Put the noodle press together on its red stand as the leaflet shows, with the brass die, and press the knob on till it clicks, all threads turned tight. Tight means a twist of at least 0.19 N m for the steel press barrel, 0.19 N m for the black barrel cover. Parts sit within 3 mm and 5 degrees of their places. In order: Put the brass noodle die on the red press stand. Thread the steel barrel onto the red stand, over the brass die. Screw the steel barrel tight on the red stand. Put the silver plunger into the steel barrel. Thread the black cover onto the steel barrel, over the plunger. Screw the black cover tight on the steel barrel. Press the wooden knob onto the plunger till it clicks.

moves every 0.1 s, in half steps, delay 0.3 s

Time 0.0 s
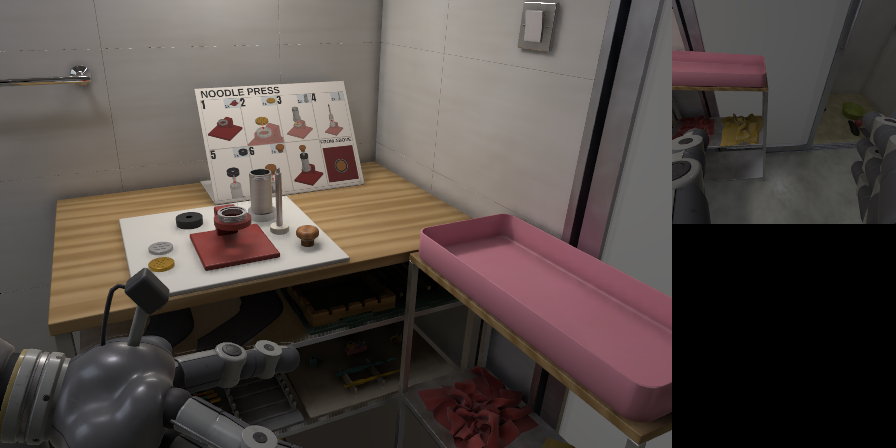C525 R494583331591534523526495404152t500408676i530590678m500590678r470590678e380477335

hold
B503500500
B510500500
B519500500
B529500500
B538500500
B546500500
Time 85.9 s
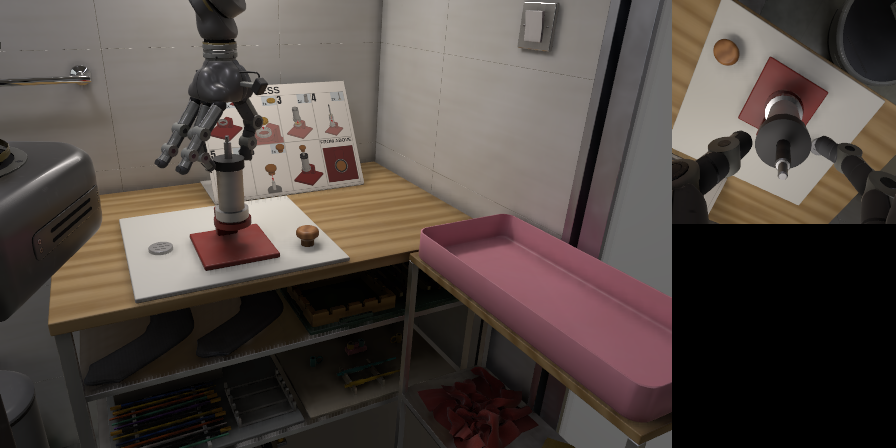C525 R451575492501600500438501421067t500454676i530624657m500544678r470623659e454446414

Rt500505500m500495500
Rt500505500m500495500
Rt500505500m500495500
Rt500501500m500498500
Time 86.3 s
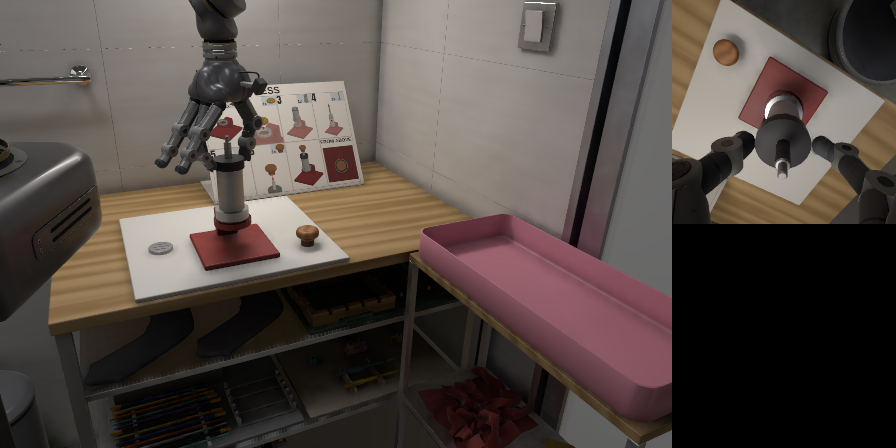C525 R451575493501600500438501422058t500458676i530624657m500539678r470622659e454446414

Rt500509498i500496503m500485497r500500499
Rt500517496i500493506m500473492r500496503
Rt500522494i500492506m500468489r500493506
Ri500492506m500469490r500494505
Rt500523494i500492506m500468490r500495503
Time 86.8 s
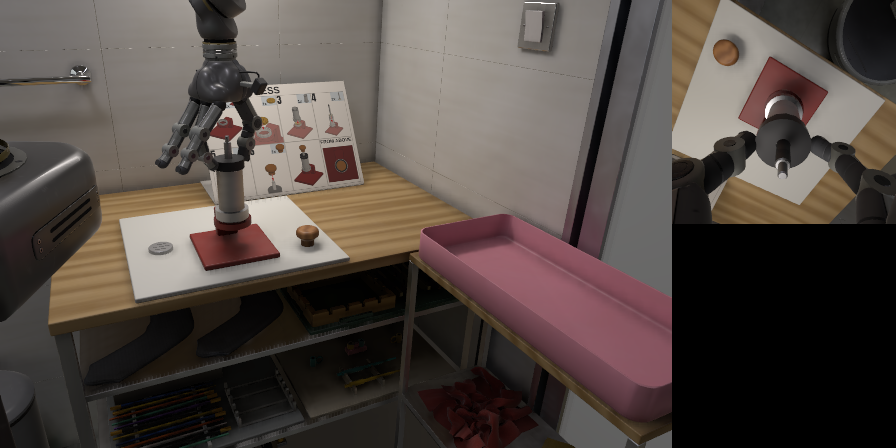C525 R451575492501600500438501422052t500460676i530621660m500536678r470618663e454446414

R500500500498502501500i500492505r500496503
R500500500498528501500i500492505r500496503
R500500500500560500500i500492505r500495503
R500502500500586500500t500522494i500492505r500498501
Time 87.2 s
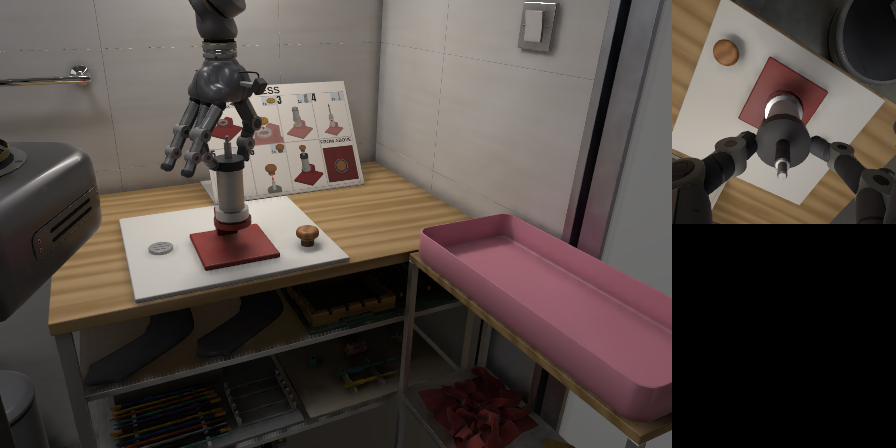C525 R451575493500600500437500422051t500461675i530611667m500535678r470610668e454446414

R500502500500602500500i500492505m500467489
R500502500500606500500i500491504r500497502
R499502498500608500500
R499502498500608500500
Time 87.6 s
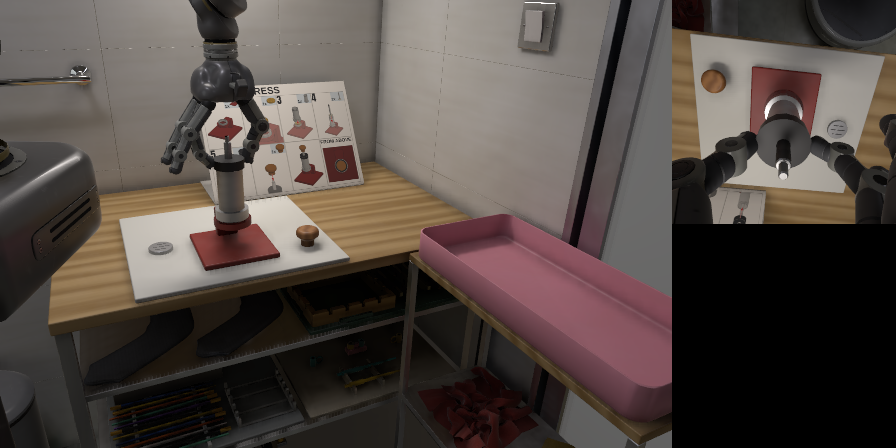C525 R451575493500600500404500473051t500462675i530601673m500536678r470607670e448445415

R500502500500608500500
R500502500500608500500r500501499
R500502500500608500500
R500502500500608500500r500500499
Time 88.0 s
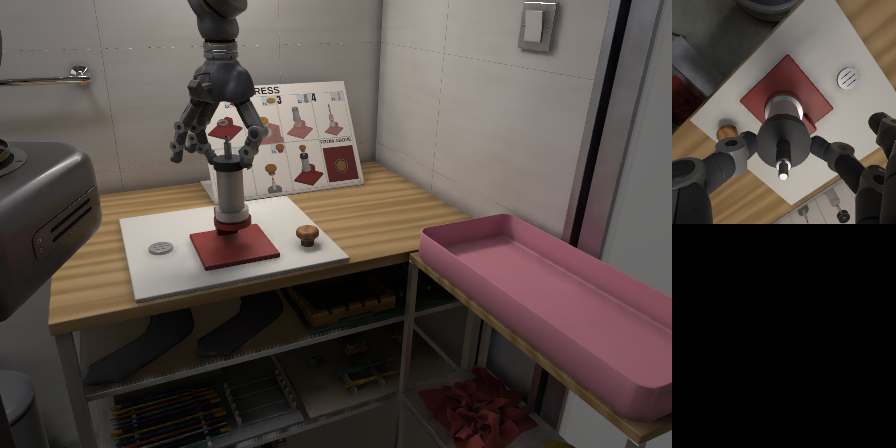C525 R451575493500600500411500545051t500462675i530595676m500536678r470604673e443444416

R499502498500610500500r500497501
R499502498500612500500r500495502
R500502500500614500500r500494503
R500502500500614500500r500494503
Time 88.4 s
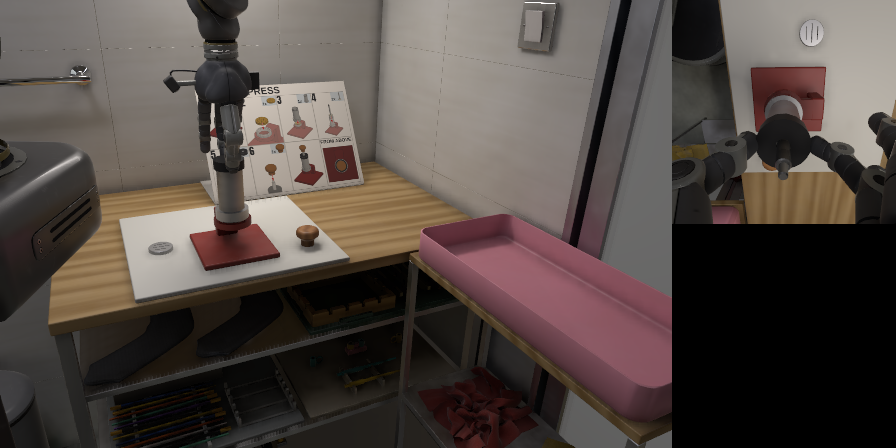C525 R451575493500600500475500597051t500462675i530595676m500536678r470603672e435443418

R499502498502612499500
R499502498502612499500
R500502500500614500500
R500502500500614500500
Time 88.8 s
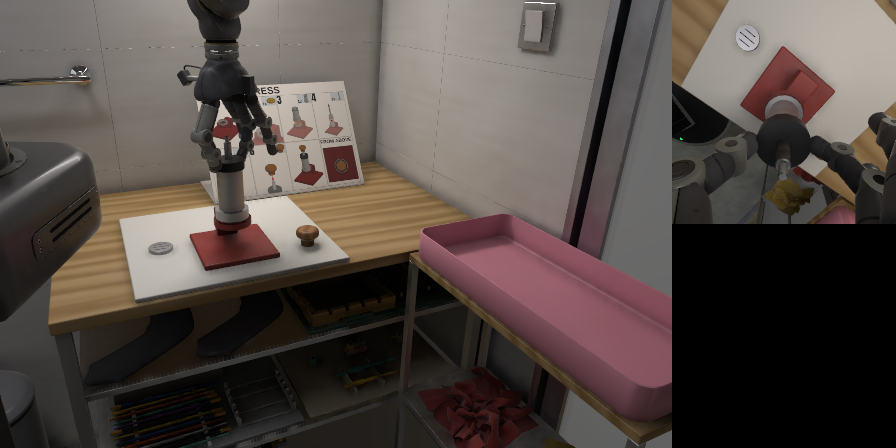C525 R451575493500600500568500573051t500462675i530595676m500536678r470596676e424444421

R499502498500612500500
R499502498500612500500
R500502500499612498500
R500502500499614498500e444524512
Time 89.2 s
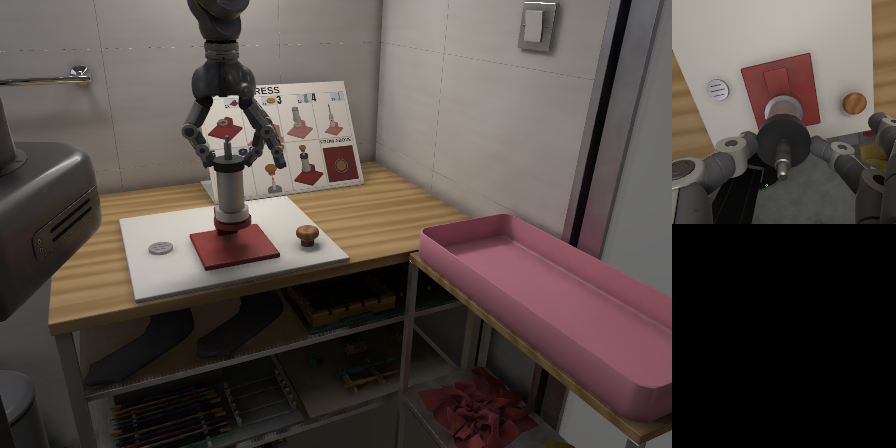C525 R451575492500600500600500494051t500462675i530595676m500536678r470596676e415446423

R499500498501614497500
R500502500501612497500
R500502500500612500500
R500500500500606500500
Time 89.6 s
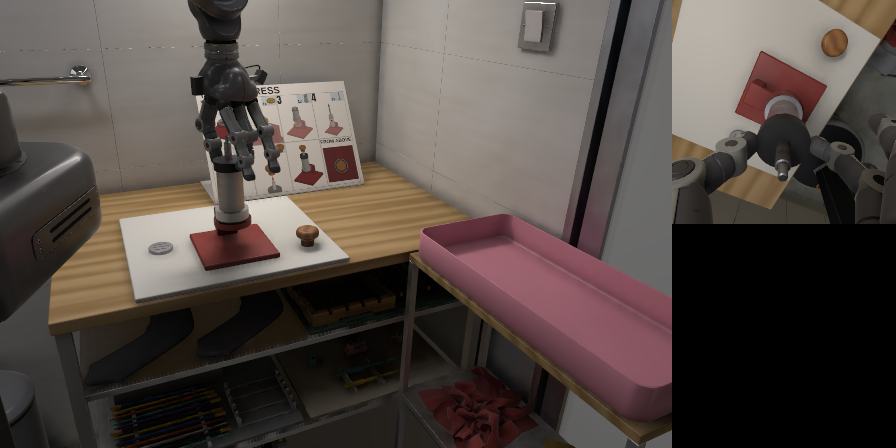C525 R451575492500600500558500419050t500462675i530595676m500536678r470596676e403451426

R500502500500594500500
R500502500500578500500
R500500500500564500500
R500500500499556498500
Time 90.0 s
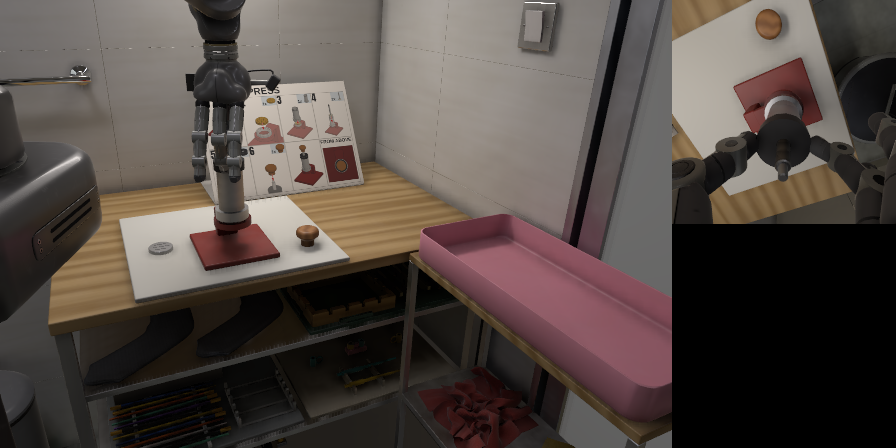C525 R451575492500600500481500402050t500462675i530595676m500536678r470596676e394458428

R500502500499554498500
R500502500500544500500
R503502498500522500500t500519495m500472491
hold
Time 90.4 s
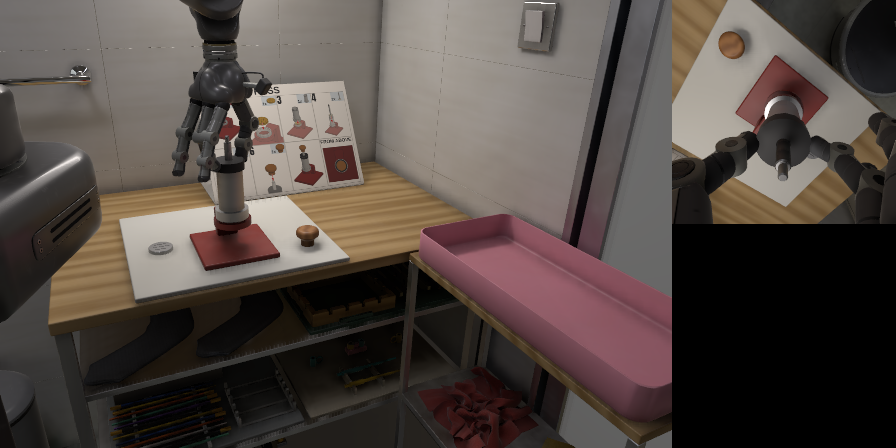C525 R451575493501600500443500418050t500462675i530595676m500535678r470596676e389462429

Rt500521494i500501500m500470490
hold
Rt500512498i500500501m500482496
Rt500501500i500499500m500498500
Rt500498500m500501500
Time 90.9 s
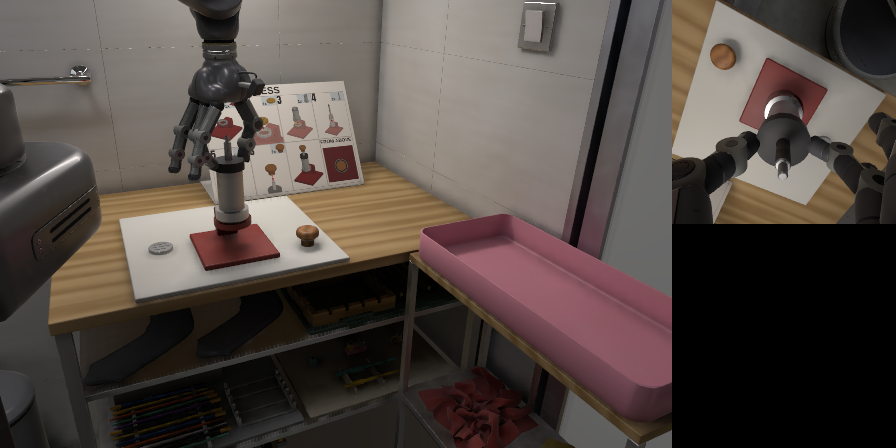C525 R451575493501600500433500426049t500462675i530596676m500534677r470596676e387464430

Rt500497500m500502500
Rt500497500m500503500
Rt500494500i500507497m500507500r500507497
Rt500494500i500515492m500508500r500517491
Rt500496500i500521488m500505500r500520487
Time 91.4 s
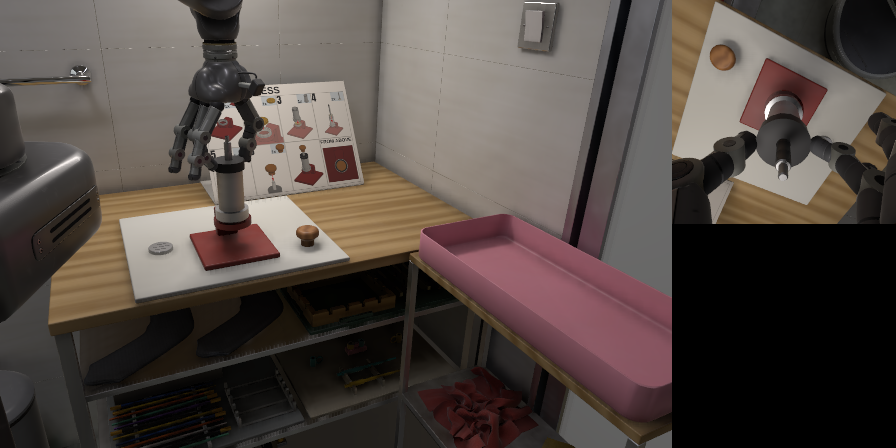C525 R451575493500600500432500427054t500459675i530595676m500537678r470596676e387464430

Ri500519487r500517488
Ri500514490
R500496500i500509493r500509493
R500490500
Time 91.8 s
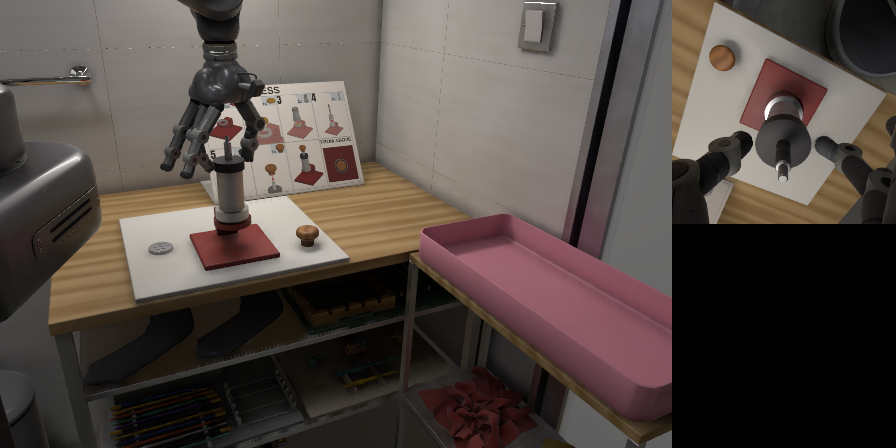C525 R451576492501600500432500427066t500454675i530612667m500544678r470613667e387464430

R500476500i500503498
R499460498
R505452492502492499500r500501499
R513452482506480498500
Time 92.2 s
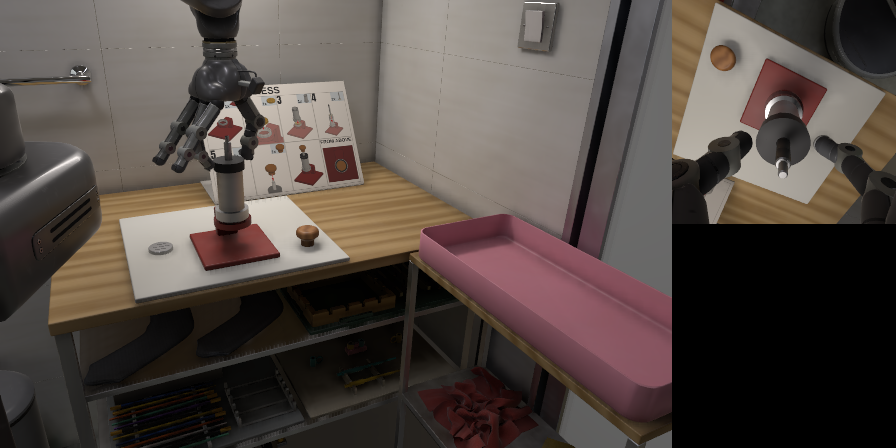C525 R451574492500600500432500427066t500454675i530623658m500544678r470624658e387463429

R529464467512462497500
R546486449519442493500
R551508446522432486500
R546522456518438484500
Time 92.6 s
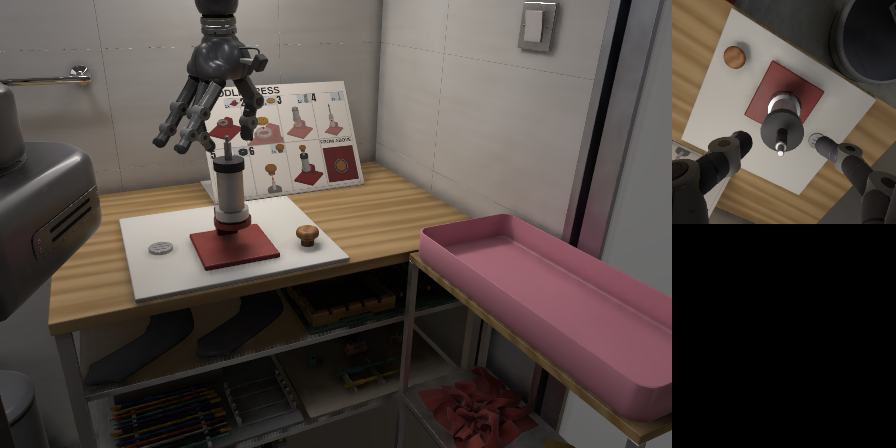C525 R453564490501600504441504420066t500454675i530625657m500544678r470624658e388456425

R541530467516446485500
R539532472515450486500
R534528478512456485500
R526526488510466486500r500502498
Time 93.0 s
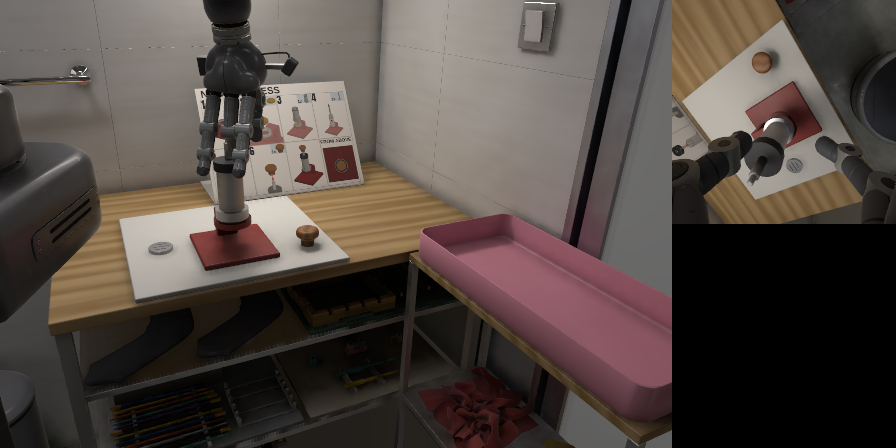C525 R464567479506597523491523403067t500454675i530625657m500544678r470623658e401439414

R518526495509472487500
R519526497509472487500
R521524496509472487500
R520524494509472487500
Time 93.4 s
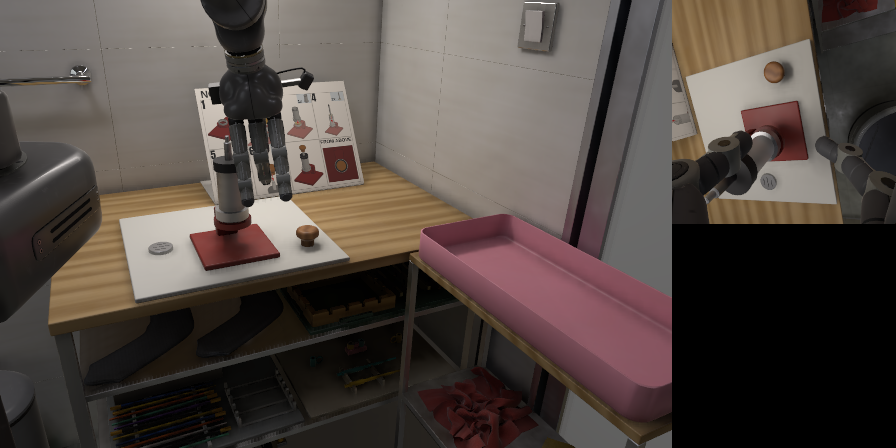C525 R471574476508594532522530407067t500454675i530625657m500544678r470623659e414435411

R517526496509474487500e570498491
R515524502507476486500e557504497
R515524505506476487500e523514514
R512526507506476487500e492524531
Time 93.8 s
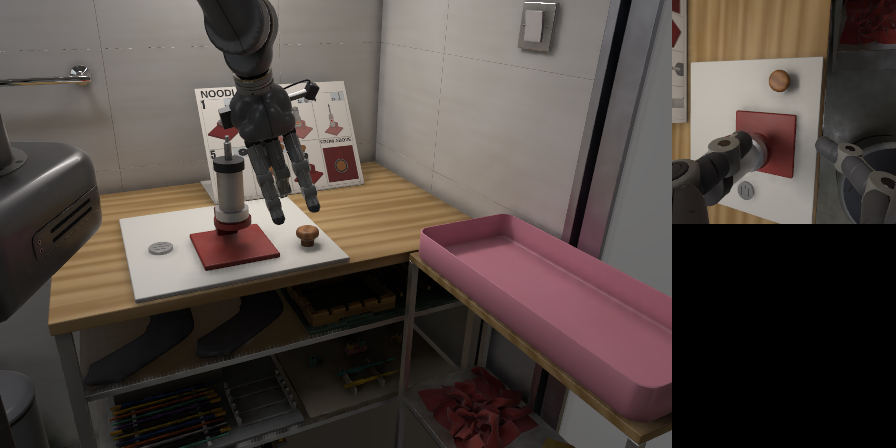C525 R475579476509592539541532415067t500454675i530625657m500544678r470623659e424435411

R511524510507476486500e474532541
R513524509507476486500e469536544
R514524507506476484500e467540545
R514524510506476484500e465546546
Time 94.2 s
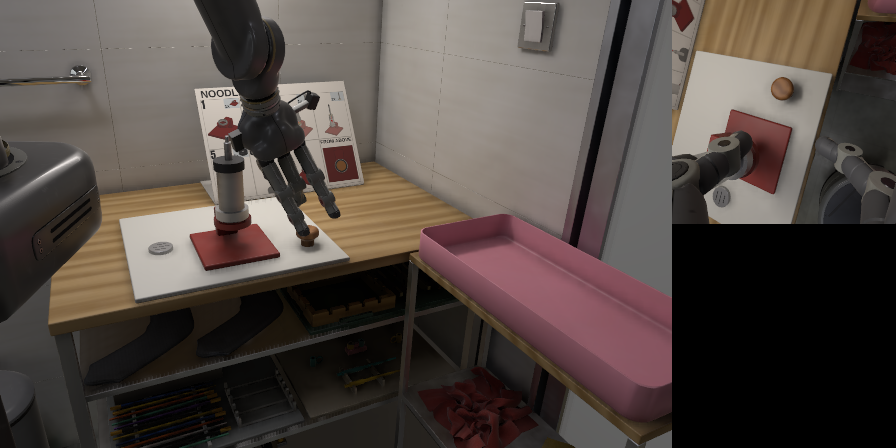C525 R478584477511588545560531426067t500454675i530625657m500544678r470623659e430438413

R514532517509470477500e465560553
R516544525511462469500
R518550531513458465500
R517552534512458464500
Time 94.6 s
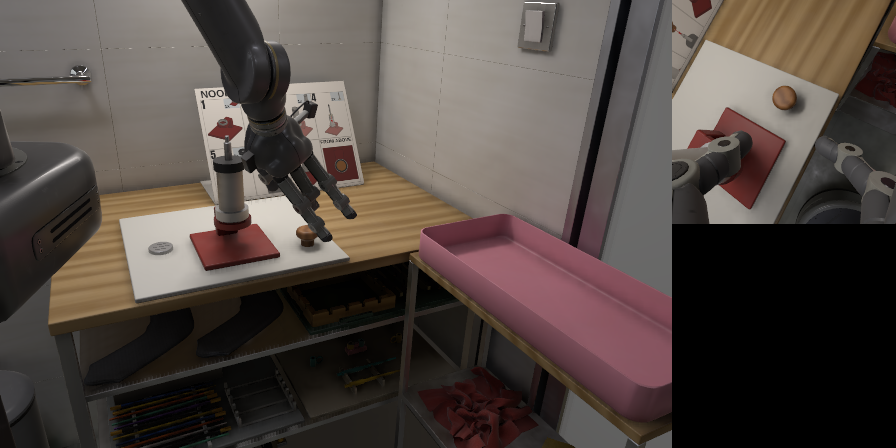C525 R481590479512585552576526441067t500454675i530625657m500544678r470623659e424447423

R516552537511460462500
R510544534511468469500
R505528523507482481500
R502514511504492491500
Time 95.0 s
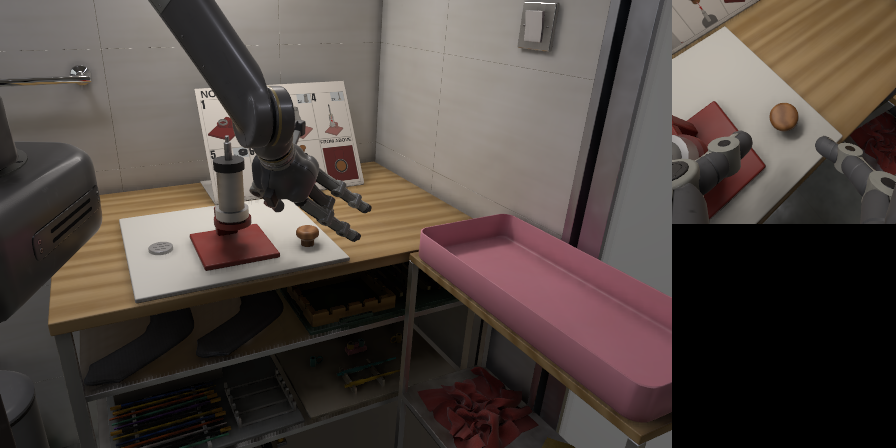C525 R485601487515576563595506470067t500454675i530625657m500544678r470623659e418465437

hold
hold
hold
R499504503m500499500r500502498
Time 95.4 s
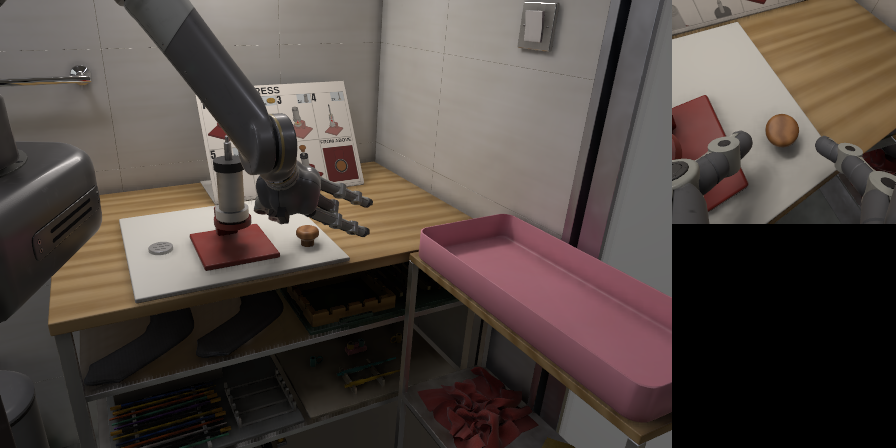C525 R486606491516571568598494483067t500454675i530625657m500544678r470623659e414479443

R502510506t500506499i500499501m500491499r500501499
R504520514t500503500i500500499m500497500r500502498
R505526518t500506500i500499501m500492500r500502498
R503530519t500514498i500496503m500482496r500499501
R503528519501502502500t500503500i500502498m500496500r500503497
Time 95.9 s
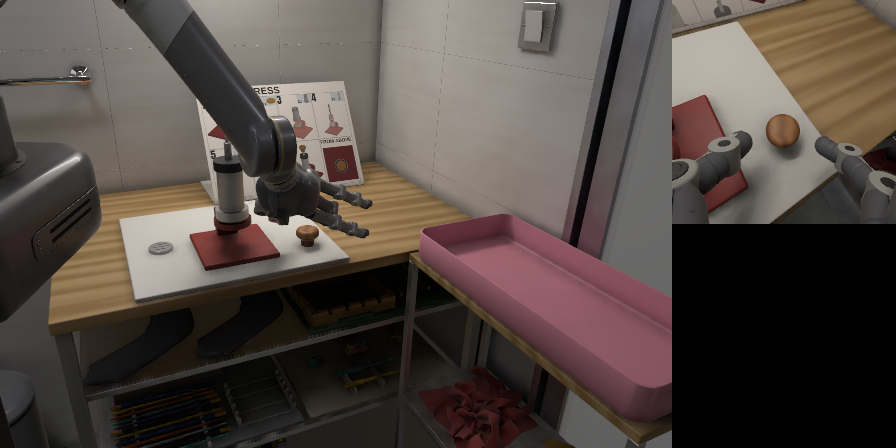C525 R486607492516571568598495483064t500455675i530625657m500542677r470622659e414480443

R504524517t500497501i500503497m500507502r500504496
R504520514
R504514510r500505496
R502508506m500502500
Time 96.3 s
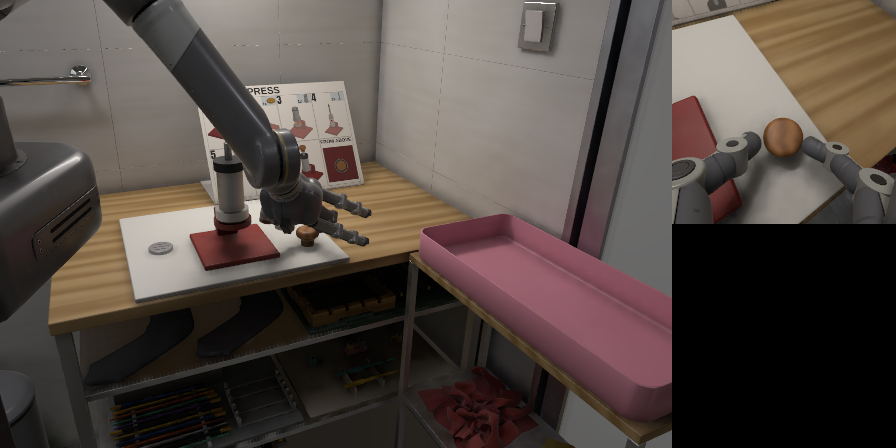C525 R487613496516571568598495482040t500465674i530621660m500528675r470621660e416486445

Rr500503497
hold
hold
Rt500505500m500495500
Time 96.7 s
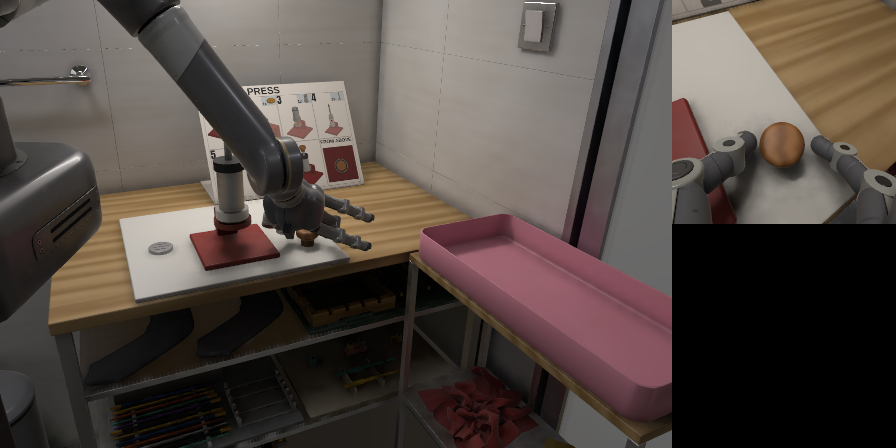C525 R488617499516571568598496482057t500459676i530625657m500539678r470624658e417490446

hold
Rt500505500m500495500
Rt500505500m500494500
Rt500505500m500494500
Rt500505500m500494500
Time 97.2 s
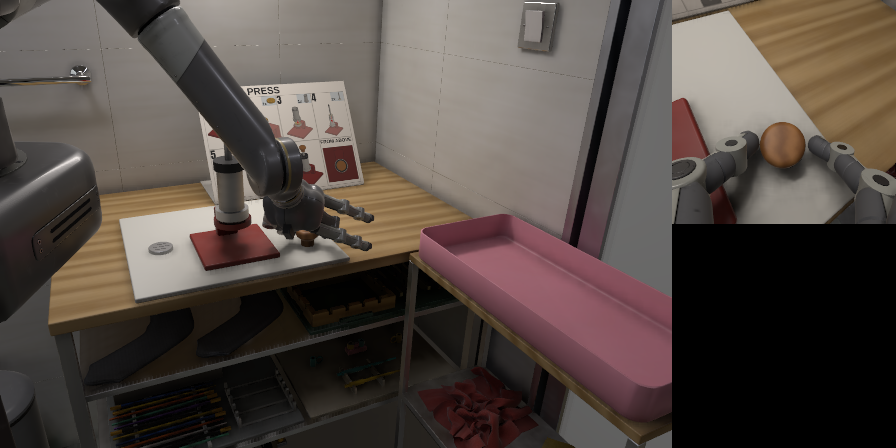C525 R488617499516571568598495482050t500462676i530625657m500535678r470625657e417490446

Rt500506498i500499501m500490497r500499501
Rt500518494i500494505m500472489r500493506
Rt500529489i500493506m500456480
Rt500532487i500492506m500454477r500492506
R500496500t500533487i500492506m500454477r500492506
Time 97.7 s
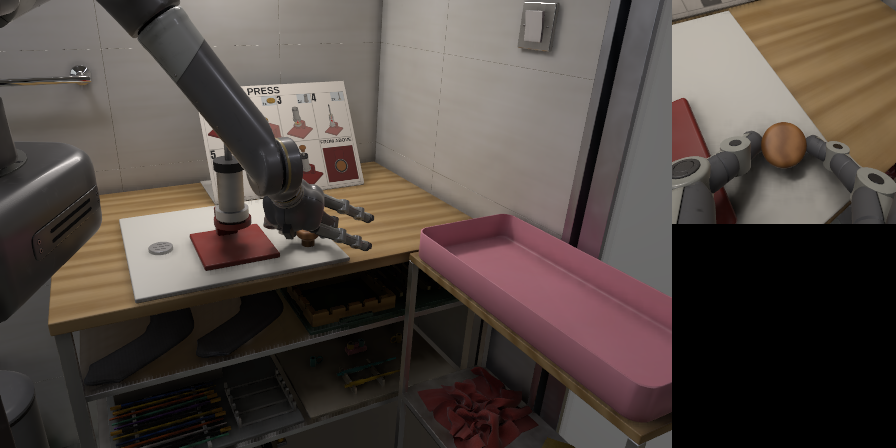C525 R488617499516571568598495482041t500466676i530623658m500531678r470623658e417490446

R500492500i500492506r500492506
R498478497i500492505r500492505
R496458493i500492505r500492505
R494434487i500492505r500492505
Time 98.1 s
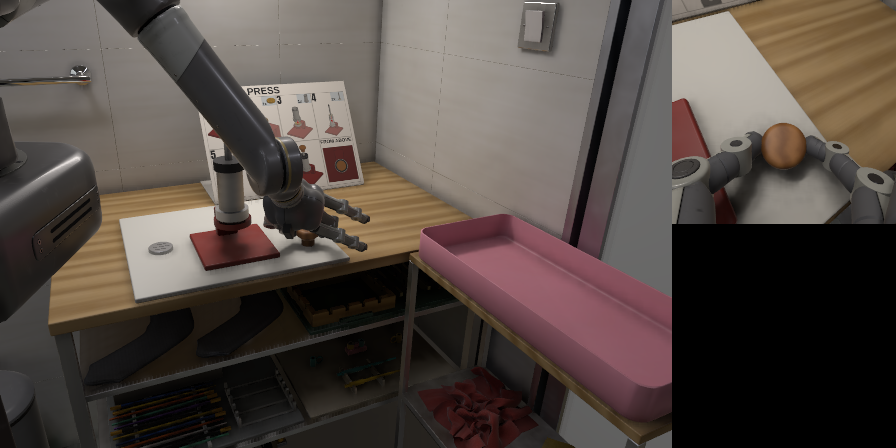C525 R488616499516571568598495482040t500467675i530613666m500530677r470613666e417489445

R489414479i500492505r500492505
R482402469i500492504r500492505
R476400458i500493503r500494503
R468400457
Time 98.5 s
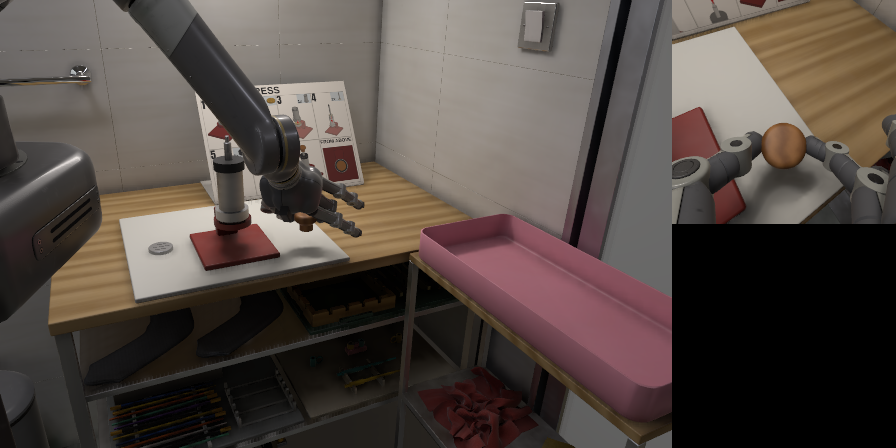C525 R487605497516571568598495482040t500467675i530605671m500530677r470604672e415481443

R463398457i500496502
R456400461r500498501e478392414
R447402470
R440406484
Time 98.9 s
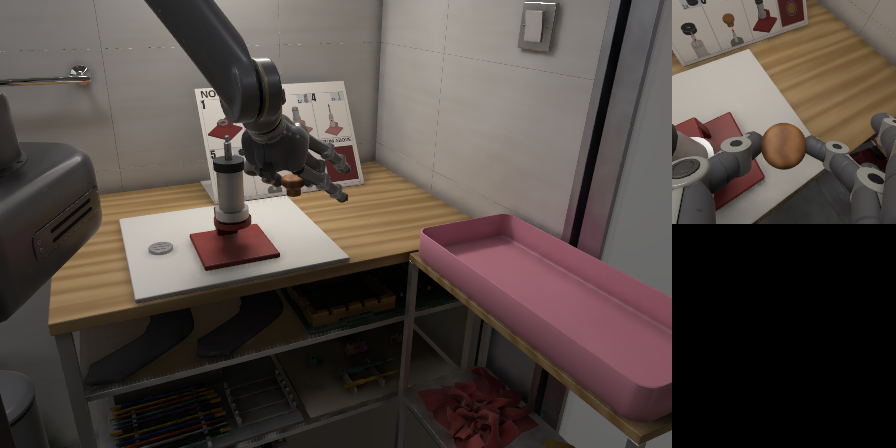C525 R479580486516571568598495482040t500467675i530596675m500530677r470597676e407453428

R433412500
R431426515
R433444526
R442468532
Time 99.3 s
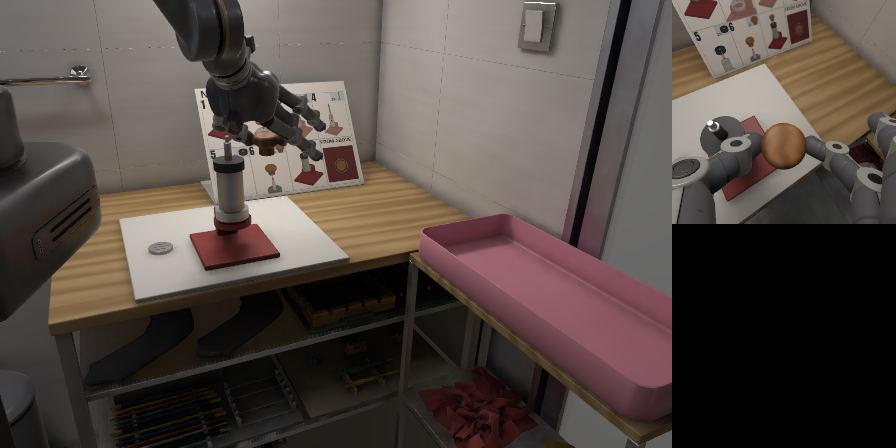C525 R468561482516571569598495482040t500467675i530594677m500530677r470596676e403436411

R453494530500498500500
R466512524
R482520516
R491520508
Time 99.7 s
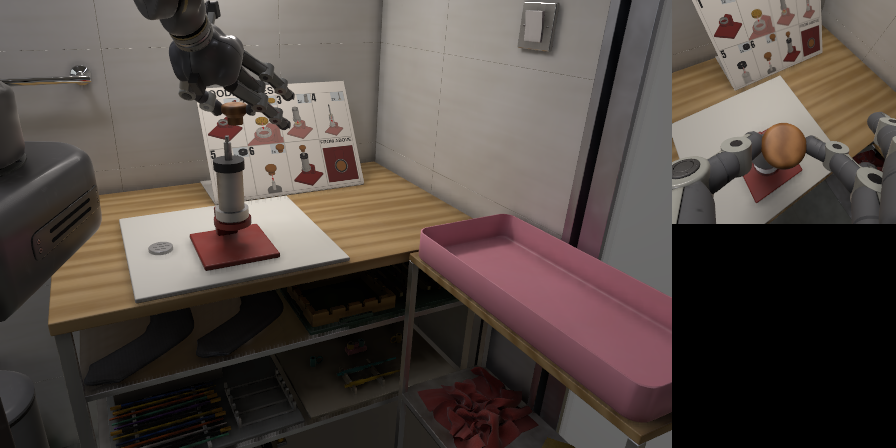C525 R454551488516571568598496482040t500467675i530594677m500530677r470595676e399426395

R498514501
R500506500
hold
hold
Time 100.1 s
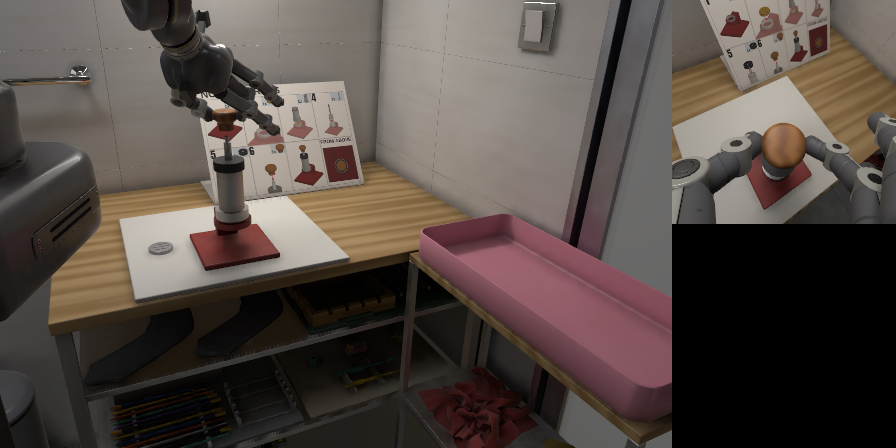C525 R451555491515571568598495482040t500467675i530594677m500530677r470595676e394430399

R500504500
R500508500
R500512500
R500514500
R500516500
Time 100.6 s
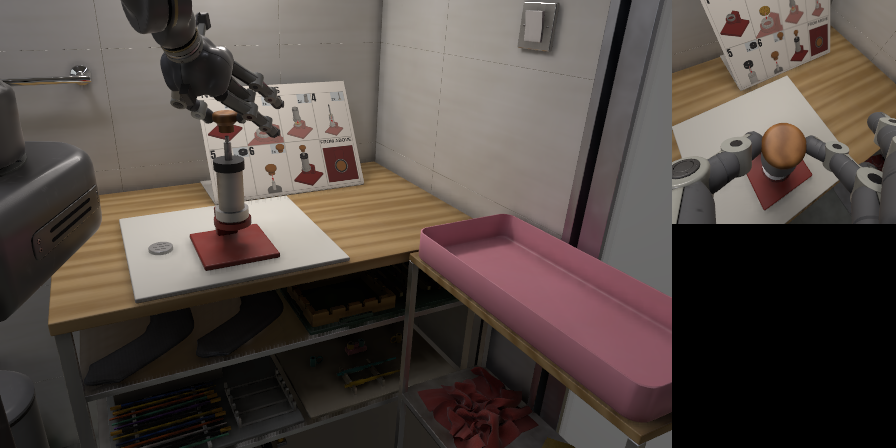C525 R451556491515571568598496483040t500467675i530594677m500530677r470595676e394431400

R500516500e494512513
R500512500e496508509
R500506500e497504507
Re498502504
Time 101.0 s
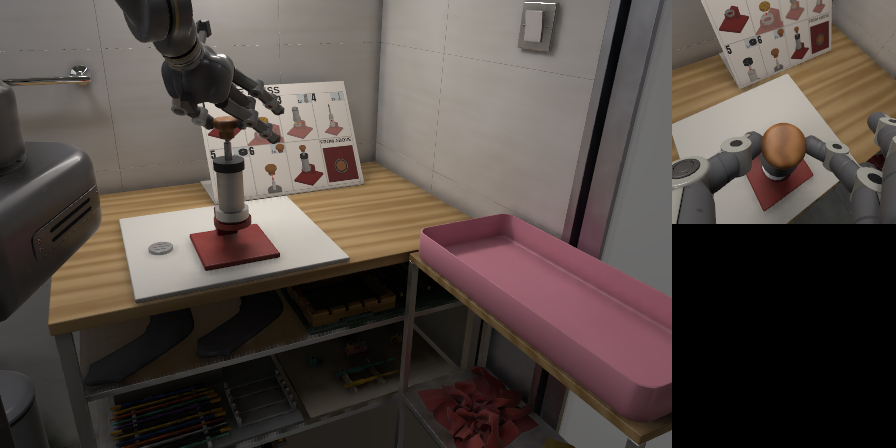C525 R451559491515571568598495483040t500467675i530594677m500530677r470595676e392434404

hold
R500502500
hold
hold
